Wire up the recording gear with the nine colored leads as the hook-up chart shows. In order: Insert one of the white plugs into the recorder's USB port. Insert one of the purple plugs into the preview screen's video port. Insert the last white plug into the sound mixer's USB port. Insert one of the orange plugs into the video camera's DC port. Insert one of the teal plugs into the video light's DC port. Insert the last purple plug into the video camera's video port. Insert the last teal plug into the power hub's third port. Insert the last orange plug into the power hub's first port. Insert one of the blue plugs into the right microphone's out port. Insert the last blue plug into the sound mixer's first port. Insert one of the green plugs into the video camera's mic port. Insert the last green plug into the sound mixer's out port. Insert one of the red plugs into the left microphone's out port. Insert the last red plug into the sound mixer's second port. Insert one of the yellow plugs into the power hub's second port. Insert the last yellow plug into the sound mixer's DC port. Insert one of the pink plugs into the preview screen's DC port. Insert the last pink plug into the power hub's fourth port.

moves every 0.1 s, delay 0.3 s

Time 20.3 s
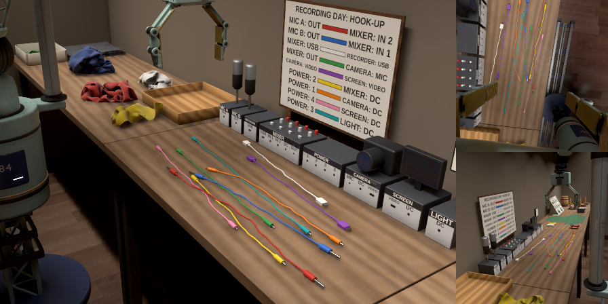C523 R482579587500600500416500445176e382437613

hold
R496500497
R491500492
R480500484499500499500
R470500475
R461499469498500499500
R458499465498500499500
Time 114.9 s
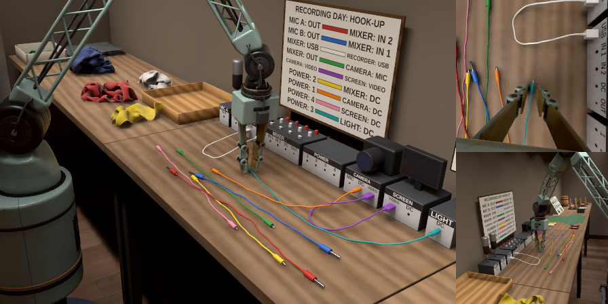C523 R525664607495599510590500543024e459485587

hold
hold
hold
R500500500500500500497
hold
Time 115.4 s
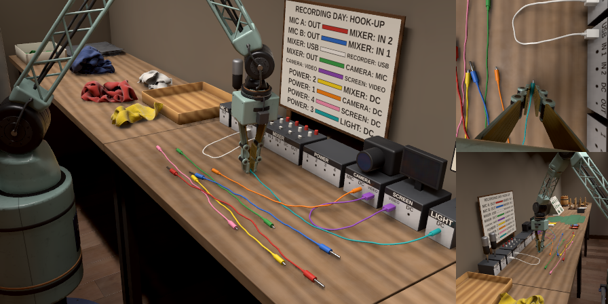C523 R525664607495599510590500543011e460485587

hold
R500492500500502500495
R500484500500505500500
R500476499500511500500
R504475498500516500500
R510477494500519500500
R517482491500520501500
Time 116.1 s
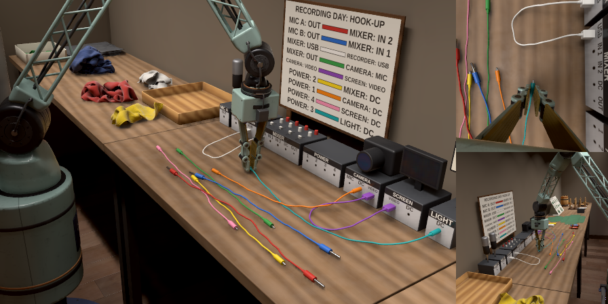C523 R525661607496599510592500540011e457484586

R522488488500520501500
R524493486500519500500
R525497485500519499500
R526498485500520499500
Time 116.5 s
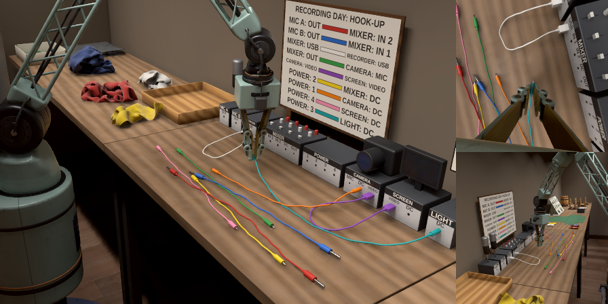C523 R529651605498599511599500515011e452480584

R525500486499520499500
R525501486499519499500
R525502486499519499500
R526502485499520499500
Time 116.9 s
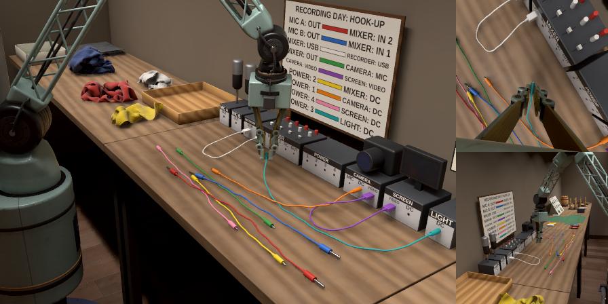C523 R539649599500599511599501487011e456482580

R525502487499520499500
R525503487499519499500
R526503488500519498500
R527504489500520498500
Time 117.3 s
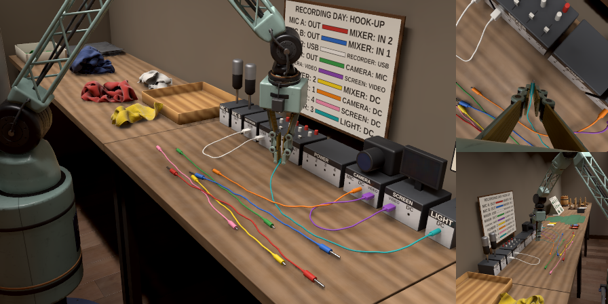C523 R550650593503599510591501460011e461485578

R527506491500520499500
R526508494499519499500
R524508498499516499500
R520509503499513498500
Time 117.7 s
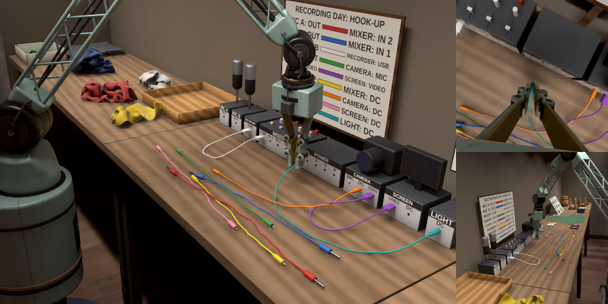C523 R561651588506599509576501435011e466490576

R515508505499508499500
R510507506500504499500
R506504504
R504501502
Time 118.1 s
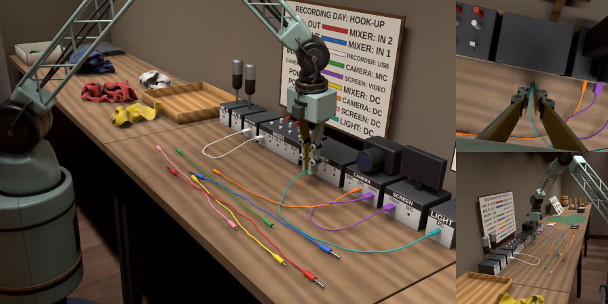C523 R570654587507600506559501419011e473495576

hold
hold
hold
R501500501
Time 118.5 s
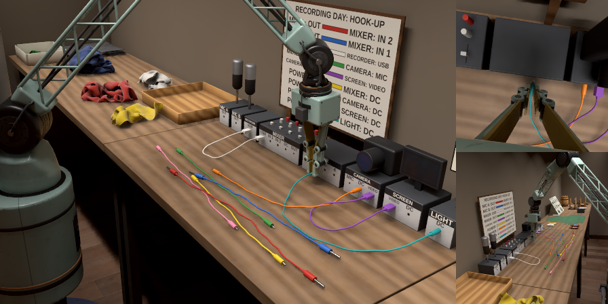C523 R574656589508599506556500417011e476497577

R503500502
R504501502
R504501502
R504500503500500499500
R504500503
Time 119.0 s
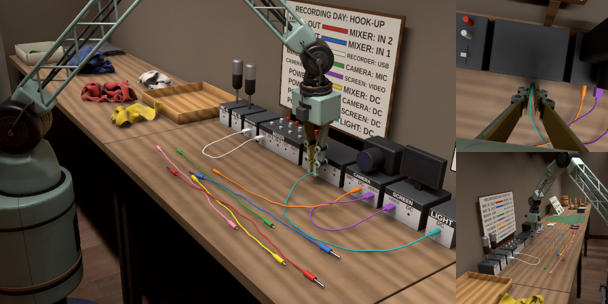C523 R574656589509599506556500417011e476497577

R504500503
R505500503
R506500504
R507500505501500498500
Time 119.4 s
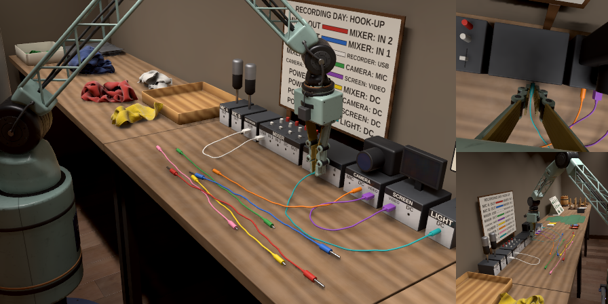C523 R576656590509599506556500417011e477498578

R508500505
R508500505
R507500505501501498500
hold
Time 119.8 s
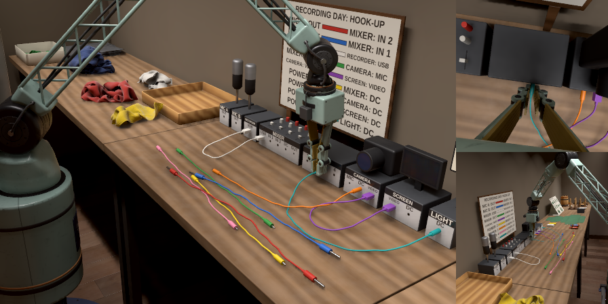C523 R577656591509599506556500417011e477499578

R507500504
hold
hold
R503500501501500498500
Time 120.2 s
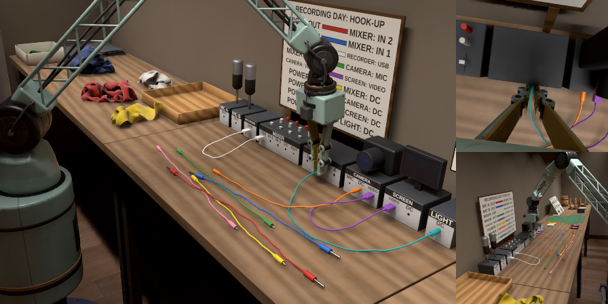C523 R577656591509599506556500417011e478499579

R499500499500500499500
R498500499
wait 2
R499500500500500501512
R500500500
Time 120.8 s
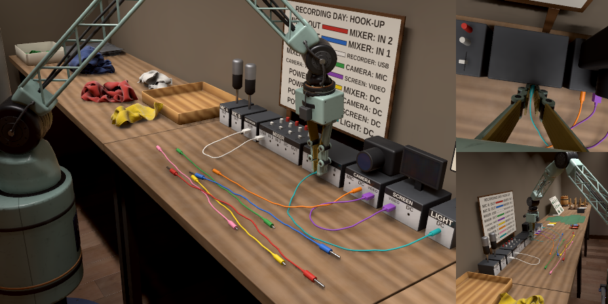C523 R577656591510599506556499417011e477499579

hold
hold
hold
hold
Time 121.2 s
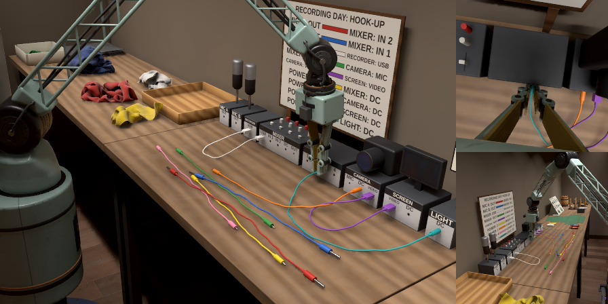C523 R577656591509599506555500417012e477499579

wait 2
R498493499
R495485498500499500500
R488475497500495500500
R482472497500491500500
R476478499500486501500
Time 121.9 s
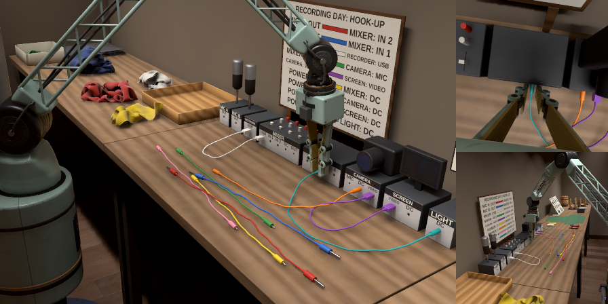C523 R577656591509599506555500417023e477498579

R473488502500483501500
R472498504500481501500
R471499505500481501500
R471502505500481501500
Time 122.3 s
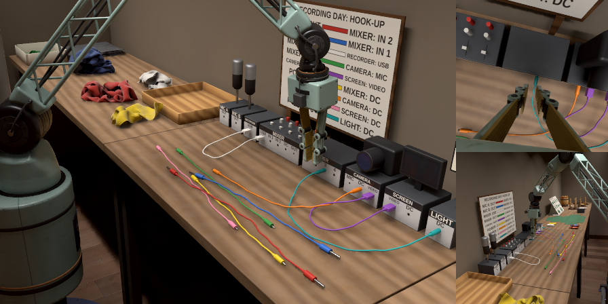C523 R570645590509599507565499424023e468491577

R470503505500482502500
R470501505500482502500
R471501506500481501500
R471501506500481501500
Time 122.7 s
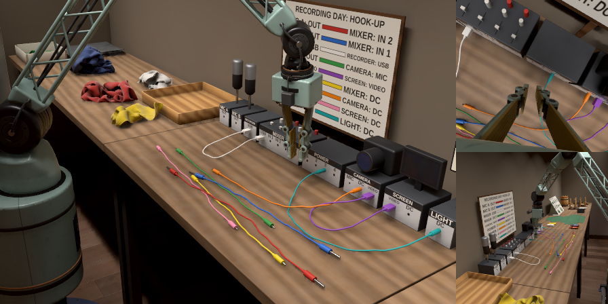C523 R558645592507599508583499445023e461486577

R471501505500482501500
R472502505500482502500
R471501505500481502500
R471501505500481502500
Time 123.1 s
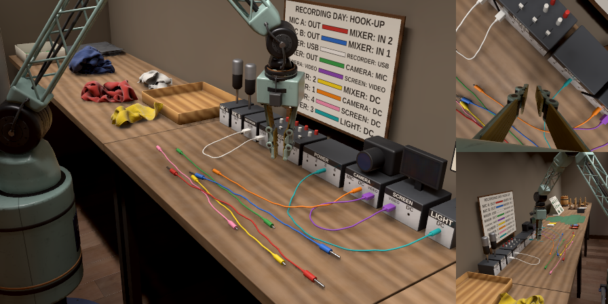C523 R546645594505599510595498469023e455482578

R470502505500482501500
R471501505501482501500
R471501505500481501500
R471502504500481502500
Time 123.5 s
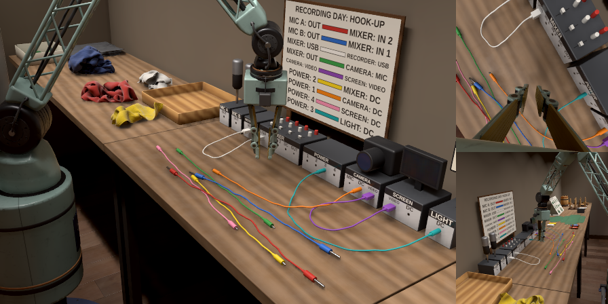C523 R534646596502599510600499496023e450478579

R470501505500481502500
R472501505500482501500
R471502505500482501500
R472502504500482501500
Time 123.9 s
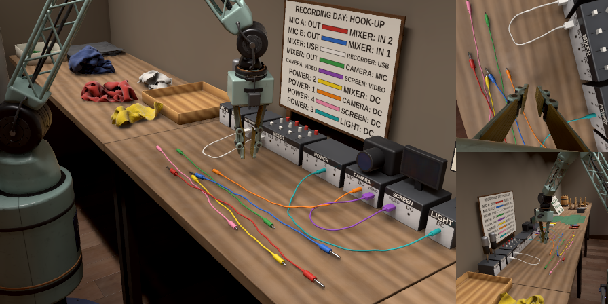C523 R522647598499599510597499522023e444475580

R473501504500482501500
R476501505500485502500
R480501504500488502500
R486501502500492501500
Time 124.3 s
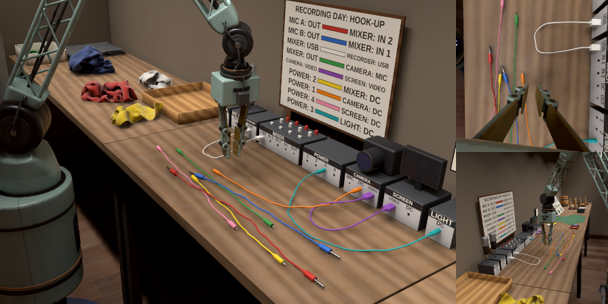C523 R510647600496599509588499547023e439472581

R490500501500495501500
R495500501
hold
hold
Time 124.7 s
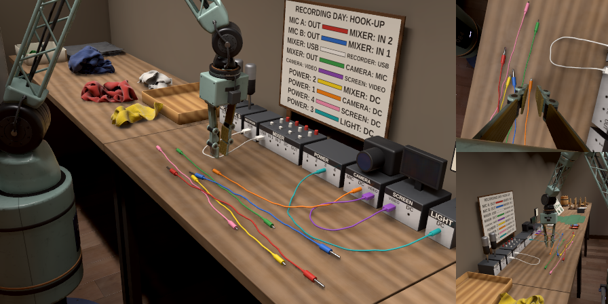C523 R501648602494600508578499563023e435471582

hold
R499500500
R499500501
R499500502500501500500
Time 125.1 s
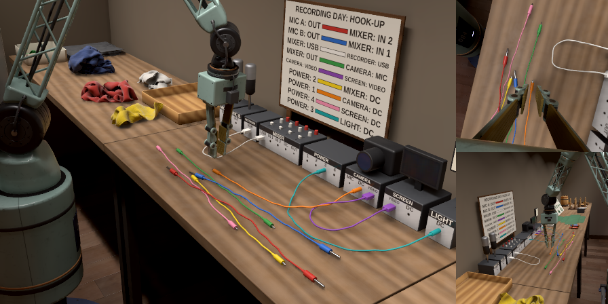C523 R500648602493599508577500564023e435471582

R499500502
hold
hold
hold
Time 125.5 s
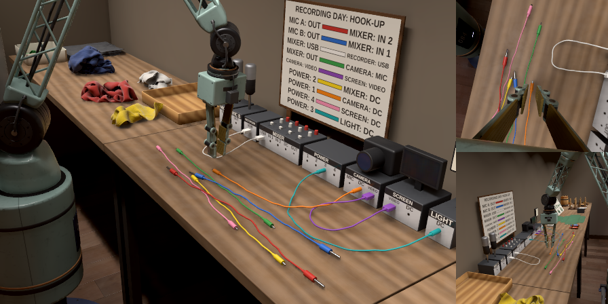C523 R500648603493599508577500563023e435471582

R500500501500501500500
hold
R499500501500501500500
hold
R500500500
hold
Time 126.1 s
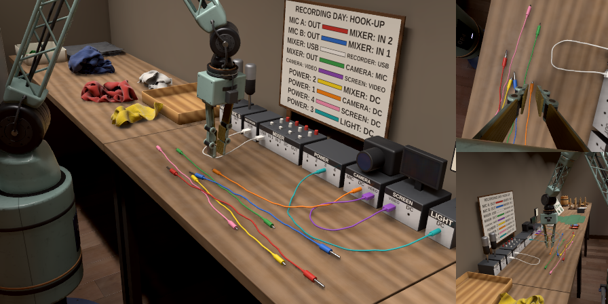C523 R500648603493599508578500563023e434470583

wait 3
R501500500
hold
R501500499
hold
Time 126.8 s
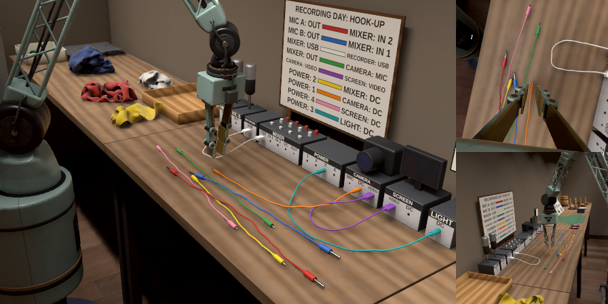C523 R500648603493599508578500562023e434470583

R501500499
hold
hold
hold
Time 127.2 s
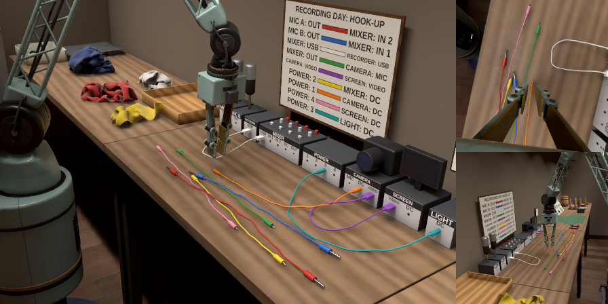C523 R500648603493599508578500562023e434471582

R500506499
R501513498
R503522497
R503526497
R503527497
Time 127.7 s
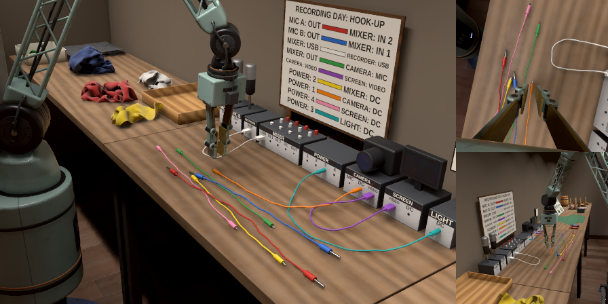C523 R500649602493599508578500562023e435471582

R502523498
R501516499
R499510500
hold
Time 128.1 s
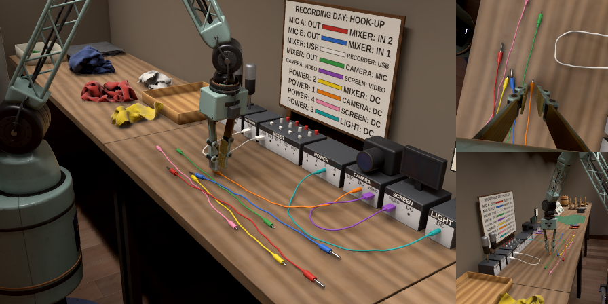C523 R501660601493599508578500562023e444475583

R500501500
hold
hold
R500501500500499500486
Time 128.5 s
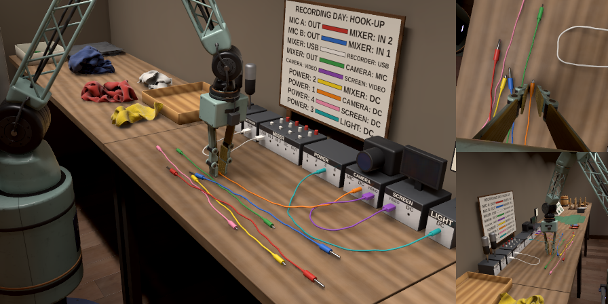C523 R501664601493599508578500562023e448478584

hold
hold
hold
hold
hold
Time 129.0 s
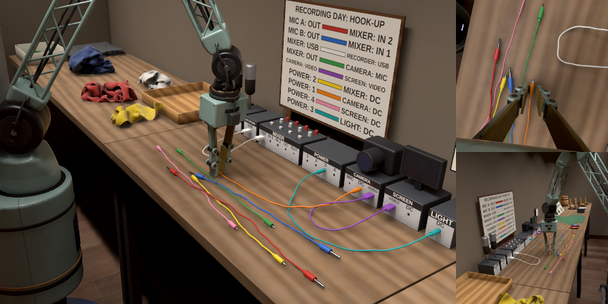C523 R501664601493599508578500563018e448478584

R500501500500500500497
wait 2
R500493500500503500494
R500485500500506500494
R501477500500511500495
R504476500500515500500
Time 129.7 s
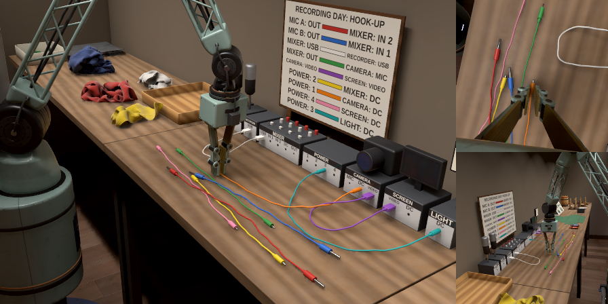C523 R501664601493599508578500563011e448478584

R509477500500518501500
R517482500501519500500
R523488500500519500500
R526492499500519500500
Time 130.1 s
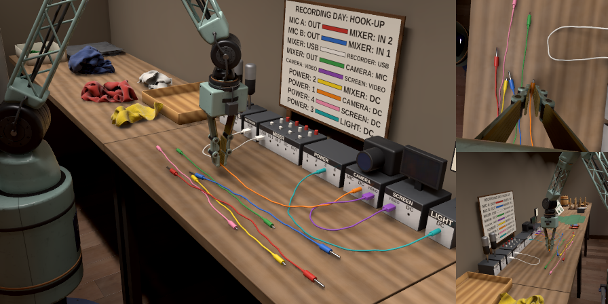C523 R502654601495599509588500548011e441474582

R527496500500519500500
R527498500500519499500
R527499500500519499500
R527500500500519499500
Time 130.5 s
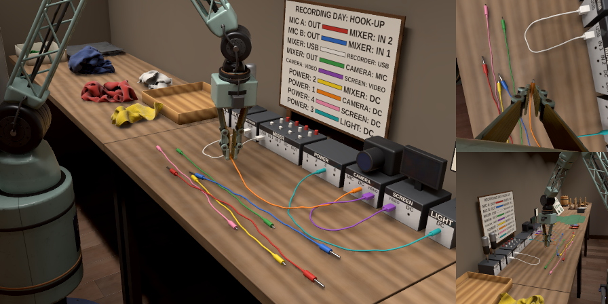C523 R512650601497599510598501522011e441473581

R527501500500519499500
R527501500500519499500
R527501499500519498500
R527502499500518498500
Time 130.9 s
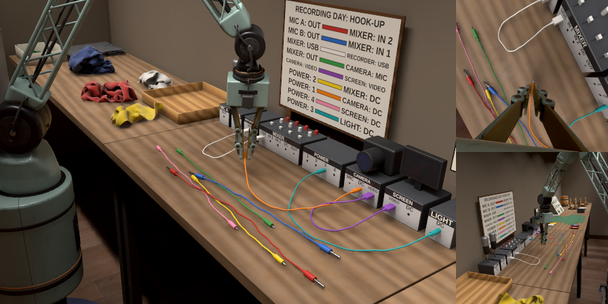C523 R523649601499599511600501494011e446476581

R527501500500518498500
R527502500500519499500
R527502501500519499500
R528503501500519499500
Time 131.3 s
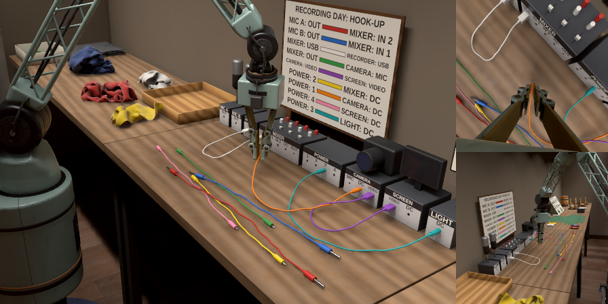C523 R534650600503599511595501468011e451479581

R527504502500519499500
R527505502500519499500
R526505504499519498500
R525506505499518498500
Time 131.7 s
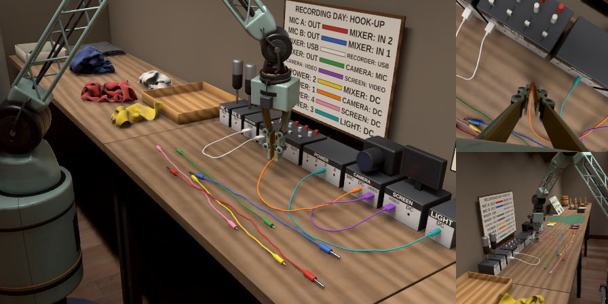C523 R546651601505599509582501443011e457483582

R522507506500516499500
R519508506500513499500
R514509507500508499500
R510506507
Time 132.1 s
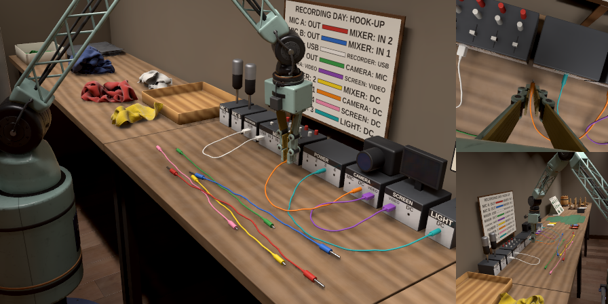C523 R556653602508599507564500423011e464488584

R506504504500501499500
R503501502
R502500501
R501499500501500499500
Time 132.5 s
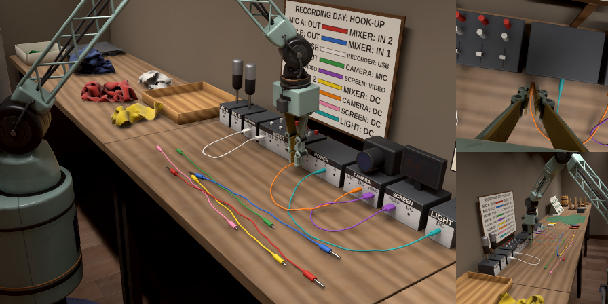C523 R562656605508599506556500417011e469492586

hold
hold
hold
hold
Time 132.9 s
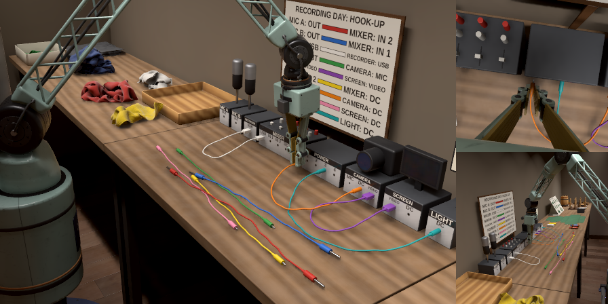C523 R563656605509599506555500417011e469492586

R502500502499500501500
R504500503
R505501503
R505500502
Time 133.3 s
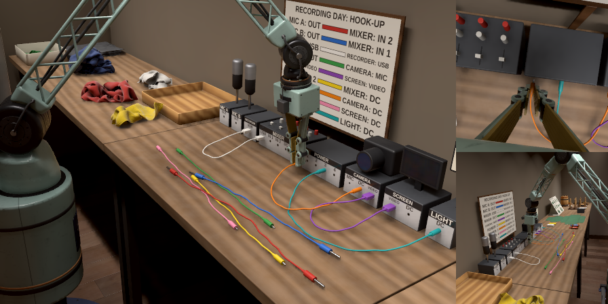C523 R563656605509599506556500417011e469492586

R504500503
R505500504
R506500504501500498500
R508500505
